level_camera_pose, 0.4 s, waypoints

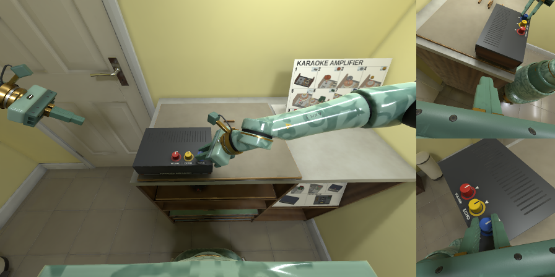R -24 398 270, -66 72 22, 32 0 95, 20. L -408 308 335, 70 71 13, 19 0 -98, 0. Base. Head -1 50. Camera 1358, 0 76 65, 100 0 0
R494599318434572522532500595020 L398577334570571513519500402000 B500500500 E500500

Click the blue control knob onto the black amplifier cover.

R494602318434572522532501595000 L398577334569571513519499402000 E499500
